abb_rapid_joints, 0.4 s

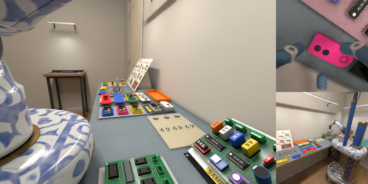R joints 21 62 -6 54 5 63 -120, 628 -252 51, 0 -1 -100, -6 100 -1, 62, tips 0 -39 147, 34 19 147, -34 19 147. Torso joints 577. Base. Camera 269 -230 265, 23 94 -26, 97 -24 2
MoveAbsJ [21.3,62.0,-5.5,54.4,5.2,63.5,-119.8], vmax, fine, tool0;
g_MoveTo 62.2;
Set_thumb [0.0,-39.0,146.9];
Set_index [34.1,19.5,147.0];
Set_middle [-34.0,19.2,146.7];
Set_torso [577.1];
Set_base [0.0,0.0,0.0];

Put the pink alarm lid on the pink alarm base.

MoveAbsJ [21.3,62.3,-5.5,54.8,5.1,62.7,-119.8], vmax, fine, tool0;
g_MoveTo 62.1;
Set_thumb [0.0,-38.5,146.9];
Set_index [33.7,19.2,147.0];
Set_middle [-33.6,19.0,146.6];
Set_base [-0.1,0.1,0.0];
